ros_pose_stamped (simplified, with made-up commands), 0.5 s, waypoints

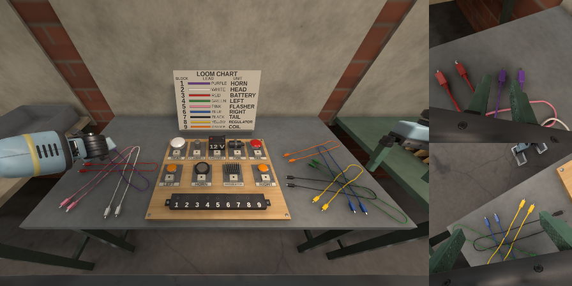R 390 -472 236, -28 8 -96, 30 95 -1, 110. L 615 511 66, 51 55 -66, 74 -67 1, 28. Base. Head 0 45. Camera 182 0 544, 71 0 -70, 0 -100 0
right_pose: {position: {x: 0.3902, y: -0.4719, z: 0.2363}, orientation: {x: -0.150, y: -0.978, z: -0.020, w: 0.145}}
right_gripper: {position: 0.1100}
left_pose: {position: {x: 0.6148, y: 0.5107, z: 0.0660}, orientation: {x: -0.832, y: -0.370, z: -0.378, w: 0.165}}
left_gripper: {position: 0.0276}
base: {forward: 0.0000, left: 0.0000, turn_left: 0.000}
head: {pan: 0.000, tilt: 0.778}

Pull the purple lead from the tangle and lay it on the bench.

right_pose: {position: {x: 0.3907, y: -0.4720, z: 0.2358}, orientation: {x: -0.150, y: -0.978, z: -0.019, w: 0.145}}
left_pose: {position: {x: 0.6435, y: 0.5340, z: 0.0196}, orientation: {x: -0.828, y: -0.370, z: -0.385, w: 0.168}}
base: {forward: 0.0000, left: -0.0001, turn_left: 0.000}
